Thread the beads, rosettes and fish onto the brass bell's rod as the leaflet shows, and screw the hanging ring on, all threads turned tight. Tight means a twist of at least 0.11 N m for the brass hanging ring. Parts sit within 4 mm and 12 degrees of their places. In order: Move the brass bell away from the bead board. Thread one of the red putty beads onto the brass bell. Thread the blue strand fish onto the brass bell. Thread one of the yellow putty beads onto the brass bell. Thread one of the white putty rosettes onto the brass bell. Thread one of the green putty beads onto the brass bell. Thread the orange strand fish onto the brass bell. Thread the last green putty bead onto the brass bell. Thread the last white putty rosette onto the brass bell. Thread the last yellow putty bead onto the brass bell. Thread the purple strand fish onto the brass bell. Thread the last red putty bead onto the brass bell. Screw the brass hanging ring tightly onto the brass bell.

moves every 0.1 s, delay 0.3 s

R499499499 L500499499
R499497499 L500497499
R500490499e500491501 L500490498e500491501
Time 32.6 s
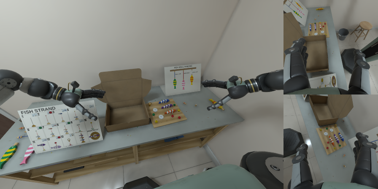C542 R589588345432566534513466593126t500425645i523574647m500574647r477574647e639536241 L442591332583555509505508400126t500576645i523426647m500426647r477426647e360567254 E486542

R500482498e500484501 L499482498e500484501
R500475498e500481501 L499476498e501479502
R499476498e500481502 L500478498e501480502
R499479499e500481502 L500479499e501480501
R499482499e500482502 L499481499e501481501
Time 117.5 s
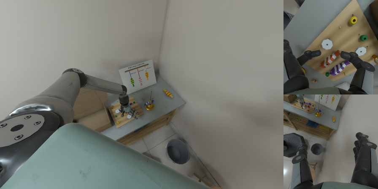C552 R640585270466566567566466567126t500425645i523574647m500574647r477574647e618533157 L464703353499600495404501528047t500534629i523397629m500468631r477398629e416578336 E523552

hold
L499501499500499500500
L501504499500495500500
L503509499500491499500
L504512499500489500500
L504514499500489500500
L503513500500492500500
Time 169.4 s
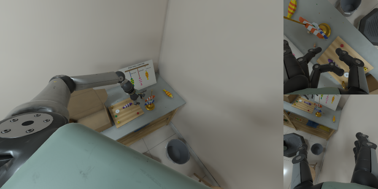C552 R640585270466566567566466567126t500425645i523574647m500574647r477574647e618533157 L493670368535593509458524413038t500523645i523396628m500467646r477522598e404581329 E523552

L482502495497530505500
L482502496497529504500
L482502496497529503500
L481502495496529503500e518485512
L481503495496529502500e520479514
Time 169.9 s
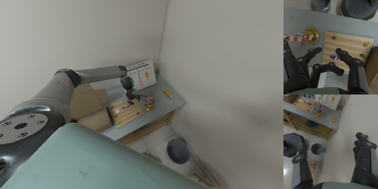C552 R640585270466566567566466567126t500425645i523574647m500574647r477574647e618533157 L483671365523597489416513448038t500523645i523396628m500467646r477522598e410576334 E523552

L480503496496529501500e521480513
L479504495495530501500e522485510
L478505495495529501500e521491508
L477507494495529501500e521491507
L477507494495529501500e521492506
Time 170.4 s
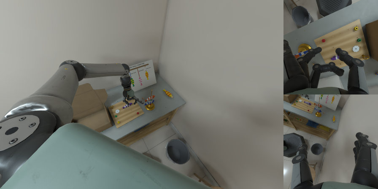C552 R640585270466566567566466567126t500425645i523574647m500574647r477574647e618533157 L472673363506596472400508505038t500523645i523396628m500467646r477522598e420567340 E523552

L475508495495529501500
L473511494495529502500
L472515493495529503500
L470518493496529505500
L468523494497529507500
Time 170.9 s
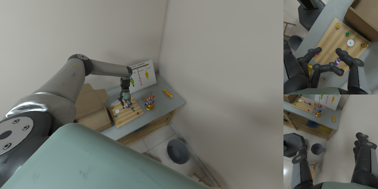C552 R640585270466566567566466567126t500425645i523574647m500574647r477574647e617533156 L458677360486593465418509557038t500523645i523396628m500467646r477522598e429565343 E523552

L467528494498528509500
L470530495500524510500
L475530497501520510500
L483523498501513508500
L491514498501507506500
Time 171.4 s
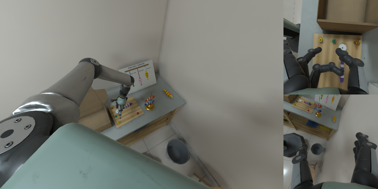C552 R640585270466566567566466567126t500425645i523574647m500574647r477574647e618533156 L441690357457587474458506590038t500523645i523396628m500467646r477522598e439572343 E523552

L494508499501504503500
L497504499501502501500e500508498
hold
L498500499500500500500
hold
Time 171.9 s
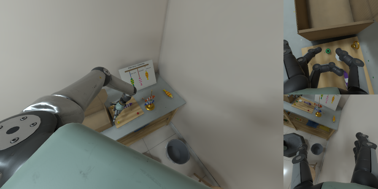C552 R640585270466566567566466567126t500425645i523574647m500574647r477574647e617534157 L434699356444581484475502597038t500523645i523396628m500467646r477522598e444580341 E523552

hold
Lt500491500
Lt500490500
hold
hold
Lt500498500
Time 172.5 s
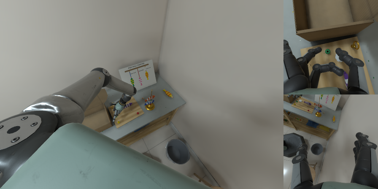C552 R640585270466566567566466567126t500425645i523574647m500574647r477574647e617533157 L434699356443581484475501597036t500521645i523396628m500467646r477522598e444580341 E523552

hold
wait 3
L499509500
L499519500
L499523499e509526489
L499522500e508525488
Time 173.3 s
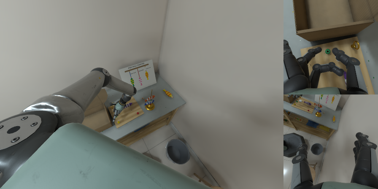C552 R640585270466566567566466567126t500425645i523574647m500574647r477574647e617533157 L434700357443581484475501597028t500513645i523396628m500467646r477522598e445581340 E523552

L498518499e510520489
L499515500e509517490
L499512500e506515491
L498509499e505512493
L499505499e504507495
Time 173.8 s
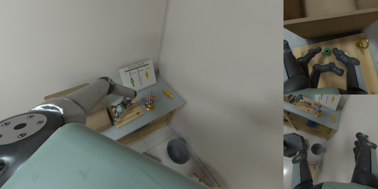C552 R640585270466566567566466567126t500425645i523574647m500574647r477574647e617534156 L434711357443581484475502597028t500513645i523396628m500467646r477522598e450593334 E523552

L499503499
hold
hold
Lt500501500m500504501
Lt500502500
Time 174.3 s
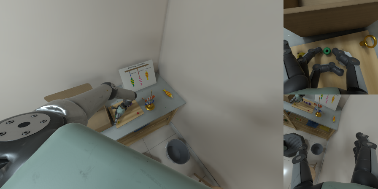C552 R640585270466566567566466567126t500425645i523574647m500574647r477574647e617533157 L434715357443581484475501597027t500512645i523396628m500467646r477522598e451597332 E523552

hold
Lt500503501m500505500
Lm500505500
Lm500505500
Lm500505499
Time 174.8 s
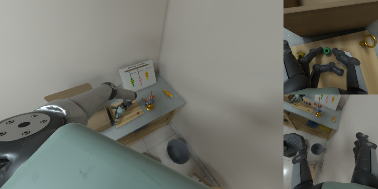C552 R640585270466566567566466567126t500425645i523574647m500574647r477574647e618533157 L434715357443581484475501597024t500513645i523396628m500472647r477522598e451597332 E523552

hold
Lt500501501m500503500
Lt500500501m500504500
Lm500504500
Lt500499501m500505500
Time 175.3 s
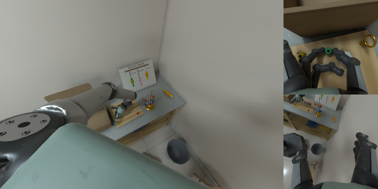C552 R640585270466566567566466567126t500425645i523574647m500574647r477574647e617533157 L434715357443581484475501597019t500514645i523396628m500477647r477522598e451597332 E523552

Lt500499500m500506499
L498499499m500506498
L498493499t500499498m500505498
L499485500m500504499
L501475500t500497497m500503499
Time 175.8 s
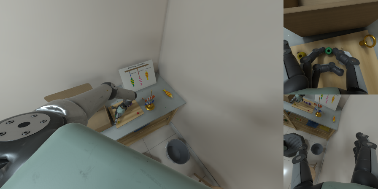C552 R640585270466566567566466567126t500425645i523574647m500574647r477574647e617533157 L434714357443581484475501597017t500514646i523396628m500479647r477522598e451596333 E523552

L504466502499502499500t500495497m500502499
L518462509498508496500m500501499
L532461516497514494500t500494499
L539460519496518493500t500495500
L542458519497520493500
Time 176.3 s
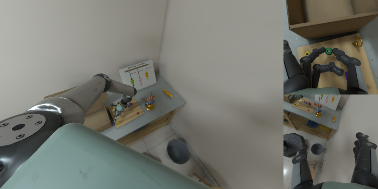C552 R640585270466566567566466567126t500425645i523574647m500574647r477574647e618533157 L438700359445582487481503598018t500513644i523396628m500478647r477522598e444583339 E523552

L542457516498521494500
L541457515498522494500
L542457514499523494500
L543458513500524495500
L544459511502526497500e516467501
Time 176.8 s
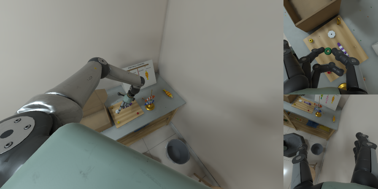C552 R640585270466566567566466567126t500425645i523574647m500574647r477574647e617533156 L461677369453588502520508598017t500511645i523396628m500476647r477522598e446565344 E523552

L545459510503528498500
L546462508504529499500
L546465506505529500500
L547470503506529501500
L547476500507528503500
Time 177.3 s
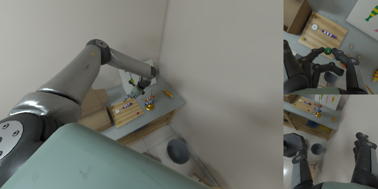C552 R640585270466566567566466567126t500425645i523574647m500574647r477574647e617533156 L487655376466590527566502575017t500511645i523396628m500476647r477522598e453547345 E523552

L544485496508525504500
L539493494507522504500
L527498495505516503500
L515501496504509501500
L507502497502505500500
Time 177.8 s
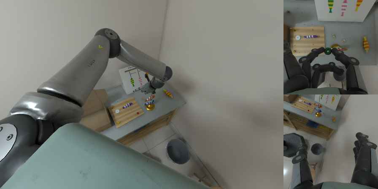C552 R640585270466566567566466567126t500425645i523574647m500574647r477574647e617533157 L510644377479584550593500538017t500511645i523396628m500476647r477522598e465540343 E523552

L502501498501502500500
L499500499501501500500
hold
L499499499
hold
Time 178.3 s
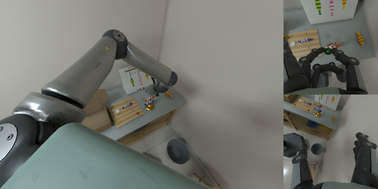C552 R640585270466566567566466567126t500425645i523574647m500574647r477574647e617533156 L517644375484581557597501525017t500511645i523396628m500476647r477522598e472541341 E523552

L499499501
L502500509e506499498
L505500517e507501498
L507500520
L507501518
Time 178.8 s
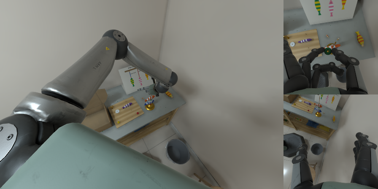C552 R640585270466566567566466567126t500425645i523574647m500574647r477574647e617533157 L518644376484581557597501525017t500511645i523396628m500476647r477522598e472541341 E523552

L504504511
L500506504
L499507500
L499507499
L498504499
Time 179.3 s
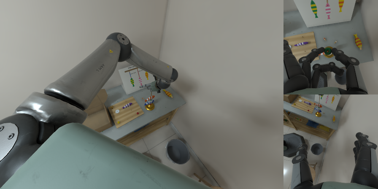C552 R640585270466566567566466567126t500425645i523574647m500574647r477574647e617533156 L521647385484581557597502525017t500511645i523396628m500476647r477522598e475543340 E523552

hold
hold
hold
L499512499
L499525499
L499533500e503530500
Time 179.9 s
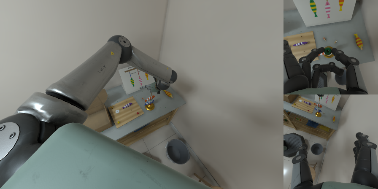C552 R640585270466566567566466567126t500425645i523574647m500574647r477574647e617533156 L521649385484581557597501525017t500511645i523396628m500476647r477522598e475545340 E523552

L499535500e503534498
L498534499501500500500e501536497
L498530498504500501500e505534494
L497521498508500502500e512525491
L499511498511500502500e514519490
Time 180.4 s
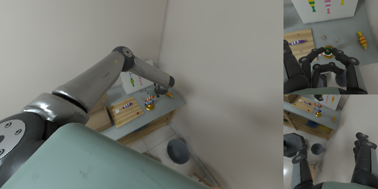C552 R640585270466566567566466567126t500425645i523574647m500574647r477574647e617533156 L521664385484581557597502525017t500511645i523396628m500476647r477522598e477559339 E523552

L500505498510500502500e512515491
L499503498507500501500e512510492
L498501499504500500500
hold
hold
